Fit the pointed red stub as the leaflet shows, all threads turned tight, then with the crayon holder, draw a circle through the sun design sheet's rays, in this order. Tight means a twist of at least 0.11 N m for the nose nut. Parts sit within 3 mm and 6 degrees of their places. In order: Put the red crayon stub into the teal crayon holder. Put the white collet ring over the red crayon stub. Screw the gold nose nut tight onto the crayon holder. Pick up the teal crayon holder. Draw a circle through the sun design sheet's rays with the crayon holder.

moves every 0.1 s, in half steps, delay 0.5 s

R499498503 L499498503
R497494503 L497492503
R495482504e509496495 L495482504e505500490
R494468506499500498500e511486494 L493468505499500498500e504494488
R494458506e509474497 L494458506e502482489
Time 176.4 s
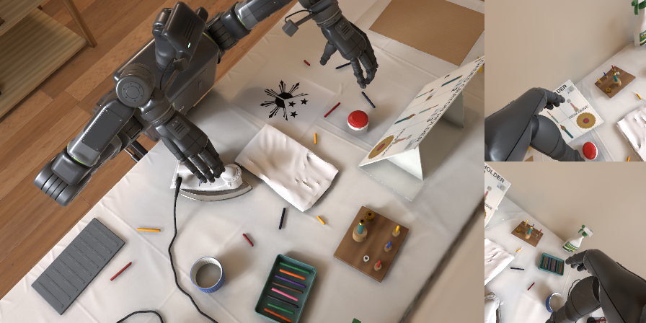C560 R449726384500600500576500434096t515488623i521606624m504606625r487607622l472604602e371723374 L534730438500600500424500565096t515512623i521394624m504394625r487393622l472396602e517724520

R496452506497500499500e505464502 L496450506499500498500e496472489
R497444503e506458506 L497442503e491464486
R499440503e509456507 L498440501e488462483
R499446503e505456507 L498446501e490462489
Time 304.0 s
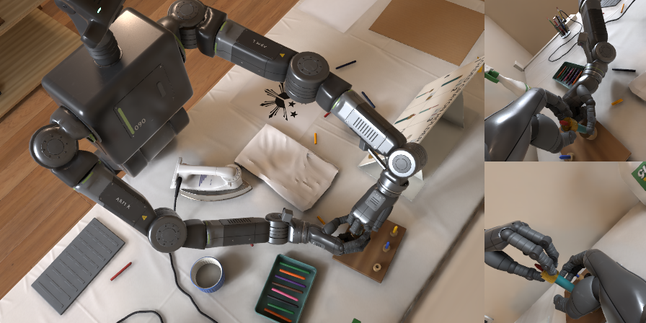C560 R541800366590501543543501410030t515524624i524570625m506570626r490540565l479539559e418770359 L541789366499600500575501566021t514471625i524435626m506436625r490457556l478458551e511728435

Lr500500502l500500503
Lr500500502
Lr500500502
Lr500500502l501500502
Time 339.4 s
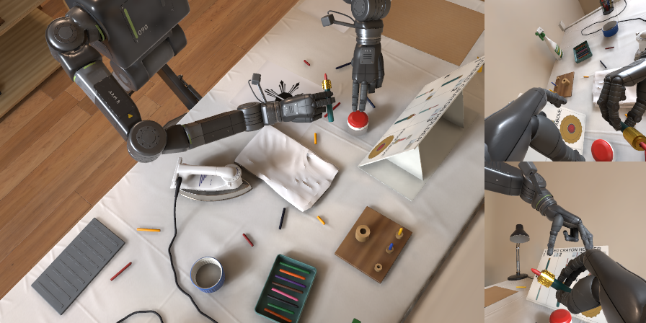C560 R526778456578545543562433459010t515533624i523558625m505559625r490543556l478542551e406752413 L546762447500600500512500599095t515508624i524399626m506398625r490460566l479461559e514715538

R480508527446478492500e512462493
R480506527447474488500e513466495
R479510525448474485500e514470497
R478512523450474484500
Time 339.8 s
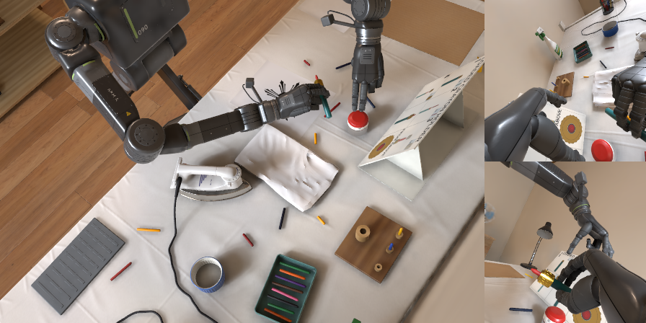C560 R522781460575558533562421498010t515533624i523558625m505559625r490543556l478542551e406747410 L546762447500600500512500599095t515508624i524399626m506398625r490460566l479461559e514715538

R478510523450472484500
R478510523448472485500
R479510525448472485500
R479510525448472485500t502522492m500490496 L494500502500502500500
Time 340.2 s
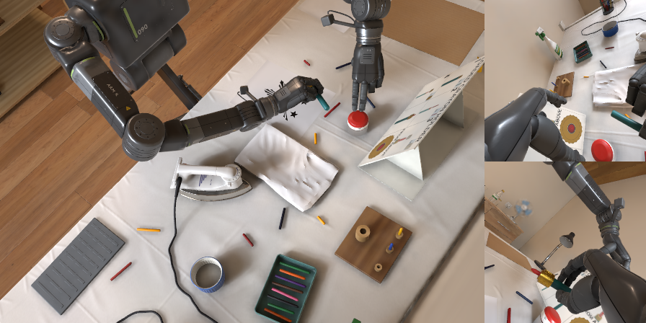C560 R518783465575562522552424538010t515533624i523558625m505559625r490543556l478542551e408740409 L546762447500600500512500599095t515508624i524399626m506398625r490460566l479461559e514715538

R480510522450472484500 L481518513500508500500
R480510520450472484500 L465542528500518500500
R478512523451472482500 L452564543500526500500
R477512523452470479500 L442576551500532500500
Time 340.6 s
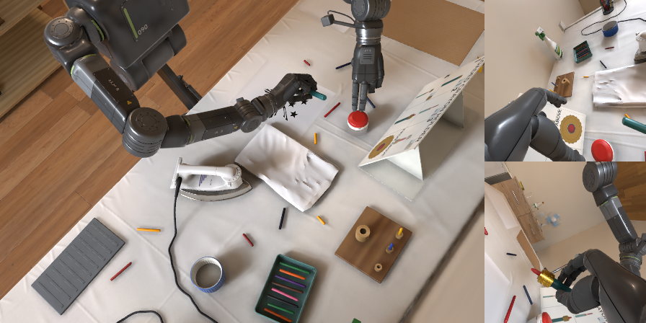C560 R515786469579560514534439572010t515533624i523558625m505559625r490543556l478542551e411734408 L546762447500600500512500599095t515508624i524399626m506398625r490460566l479461559e514715538

R477514523454468479500 L436582553500536500500
R480512520456468478500e512486509 L436582553500536500500e498538541
R481514518456468478500 L436584553500536500500e497536537
R483516512458470479500 L438584552500536500500e495538532
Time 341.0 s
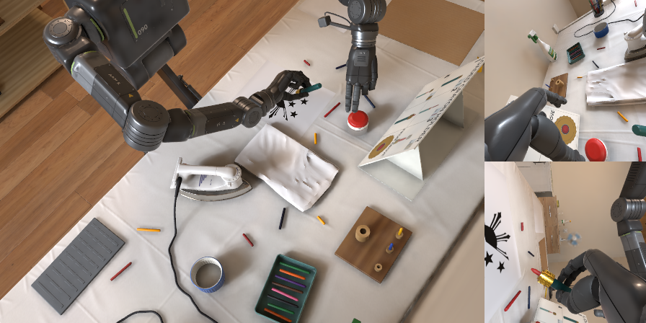C560 R511788473584554510511466593010t515533624i523558625m506559626r490543556l478542551e414728409 L542767450500600500520500598095t515508624i524399626m506398625r490460566l479461559e515717541

R485522512469476484500 L441582549500534500500e493540526
R487530511482486492500 L448578544500530500500e490536521
R490538508492494496500 L462576531501520502500
R494540502 L476572517501510502500
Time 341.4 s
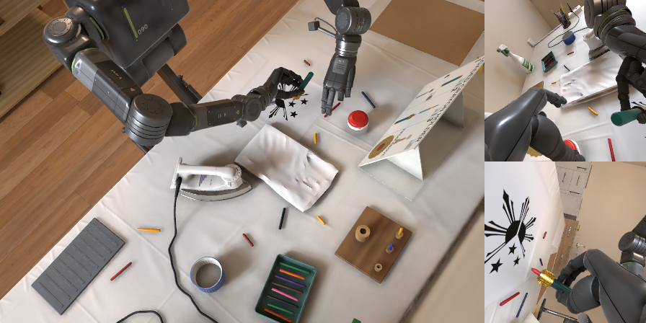C560 R508791477589543513487497599010t515533624i523558625m506559626r490543556l478542551e416724411 L529784461500600500543500590095t515508624i524399626m506398625r490460566l479461559e515726551

R496526501 L489562506
R498508501 L496550501
L498528501
hold
